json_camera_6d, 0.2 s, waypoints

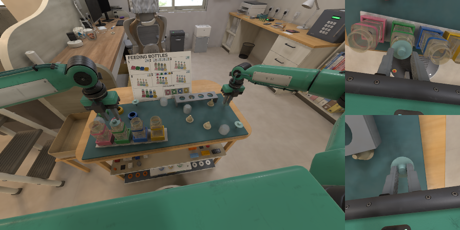R 346 -85 736, 0 64 77, 99 -8 7, 17. L -257 9 492, 0 64 77, 99 -8 7, 33. Base. Camera 1278, 0 -64 -76
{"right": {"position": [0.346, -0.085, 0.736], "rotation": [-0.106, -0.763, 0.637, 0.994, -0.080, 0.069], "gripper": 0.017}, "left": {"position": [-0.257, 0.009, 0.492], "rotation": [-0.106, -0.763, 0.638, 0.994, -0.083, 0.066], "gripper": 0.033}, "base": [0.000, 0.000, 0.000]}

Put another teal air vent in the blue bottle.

{"right": {"position": [0.346, -0.086, 0.736], "rotation": [-0.106, -0.763, 0.638, 0.994, -0.081, 0.069], "gripper": 0.013}, "left": {"position": [-0.255, -0.014, 0.516], "rotation": [-0.107, -0.762, 0.639, 0.994, -0.083, 0.067], "gripper": 0.033}, "base": [0.000, 0.000, 0.000]}
